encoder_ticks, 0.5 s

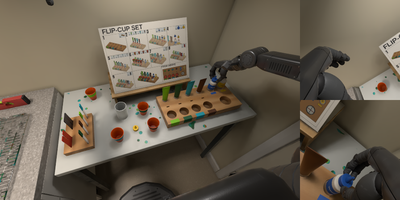R joints 96 77 -115 81 92 -33 3, 499 -525 119, 1 -1 -100, 100 3 1, 19, tips 15 30 124, 24 65 125, 6 62 125, -10 43 56, -22 42 51. L joints 107 12 -55 61 57 -104 38, 582 91 513, 0 0 -100, -100 0 0, 96, tips 15 12 123, 21 -106 124, 4 -106 125, -13 -107 122, -28 -104 102. Torso joints 350. Base. Head -17 50. Camera 69 -25 617, 61 -19 -77, -29 -96 0
3146,2921,735,2973,3094,1668,2086,19,15,30,124,24,65,125,6,62,125,-10,43,56,-22,42,51,3260,2189,1423,2744,2691,862,2481,96,15,12,123,21,-106,124,4,-106,125,-13,-107,122,-28,-104,102,350,0,0,2048,1854,2616

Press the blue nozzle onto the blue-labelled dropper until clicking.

3148,2924,740,2975,3094,1657,2084,4,18,58,114,22,50,120,6,50,119,-10,43,56,-21,42,51,3261,2188,1423,2742,2691,862,2480,96,15,12,123,21,-106,124,4,-106,125,-13,-107,122,-28,-104,102,350,0,0,2048,1854,2615
